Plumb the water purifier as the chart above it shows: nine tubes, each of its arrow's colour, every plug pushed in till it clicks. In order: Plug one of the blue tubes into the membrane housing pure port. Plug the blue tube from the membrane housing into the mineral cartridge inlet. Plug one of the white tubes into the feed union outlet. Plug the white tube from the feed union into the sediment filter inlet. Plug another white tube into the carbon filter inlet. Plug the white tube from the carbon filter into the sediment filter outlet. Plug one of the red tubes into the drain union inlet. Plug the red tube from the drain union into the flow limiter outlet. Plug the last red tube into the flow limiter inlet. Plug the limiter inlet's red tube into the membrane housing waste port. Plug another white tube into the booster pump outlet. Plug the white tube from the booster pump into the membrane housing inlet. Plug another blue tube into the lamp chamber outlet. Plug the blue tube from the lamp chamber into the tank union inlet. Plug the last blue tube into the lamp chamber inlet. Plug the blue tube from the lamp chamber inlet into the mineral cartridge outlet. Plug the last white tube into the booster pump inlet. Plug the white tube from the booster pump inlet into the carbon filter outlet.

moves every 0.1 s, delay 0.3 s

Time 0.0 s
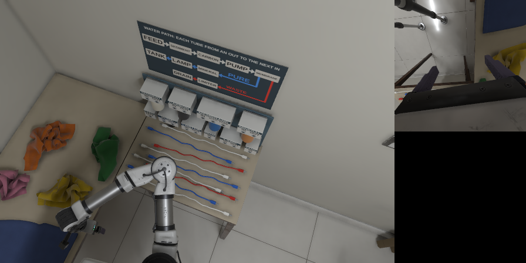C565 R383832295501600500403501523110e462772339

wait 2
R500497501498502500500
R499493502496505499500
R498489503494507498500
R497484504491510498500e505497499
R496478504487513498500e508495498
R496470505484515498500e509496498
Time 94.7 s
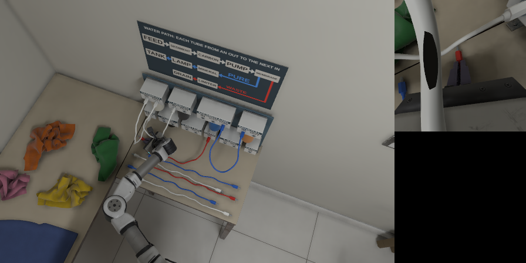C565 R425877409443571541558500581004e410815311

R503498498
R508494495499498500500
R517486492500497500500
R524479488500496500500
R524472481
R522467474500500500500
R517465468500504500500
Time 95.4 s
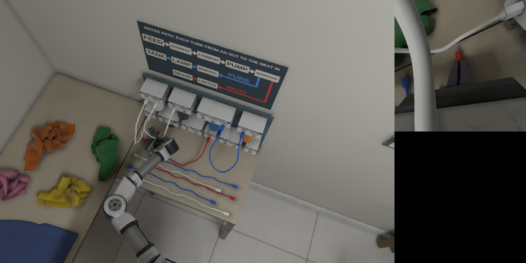C565 R428874407442571540556500583004e411814312

R512465465500508500500
R500475463500511500500
R488487464501514501500e467484458
R476502471501516502500e465491452
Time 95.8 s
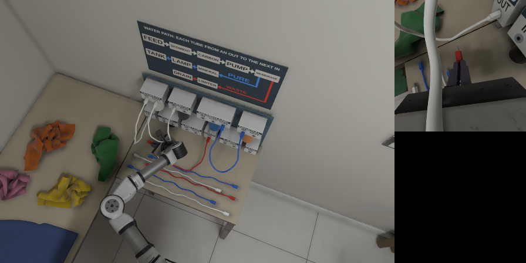C565 R438861397442571541557500582004e409806309

R470511479502518502500
R475515486502518502500
R485514492502518501500
R497511497501519501500
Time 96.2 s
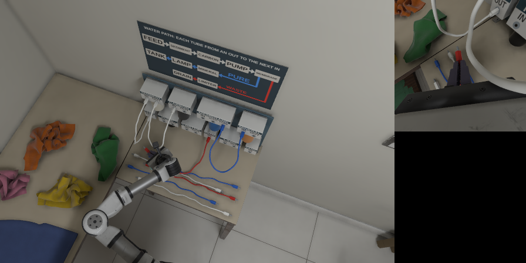C565 R432856381451568554574500567004e393800287

R507508500501519501500
R518505502501519500500
R525503504501518500500e498500495
R532502506500518500500e501496502
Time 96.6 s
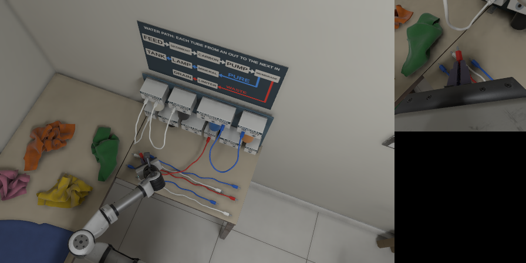C565 R427860379464566566588500547004e387802276

R538500508499519500500e504497509
R544499509499519499500e506497514
R548498511499519499500e509497520
R551498512499519500500e513495525
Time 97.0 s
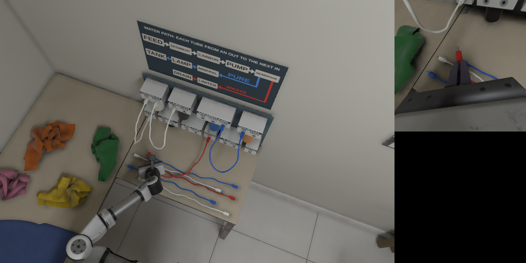C565 R439862381486565574598501518004e387802275

R553497514499518500500e515495528
R553496517499518500500e519494531
R551496520499517500500e521493532
R543498521499514500500e522494530
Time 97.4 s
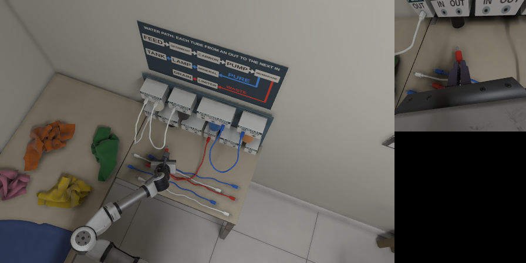C565 R460861386507567574600501490004e392800285

R533498522499511500500
R520499518500507500500
R510499512500504500500
R504500506
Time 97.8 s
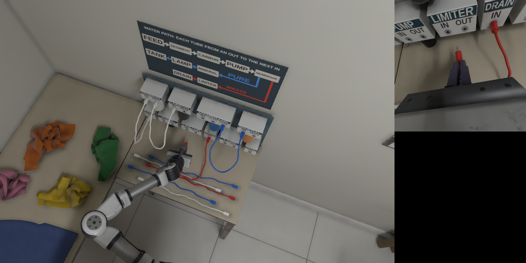C565 R478860393522568570595500470004e399798295

hold
hold
hold
hold
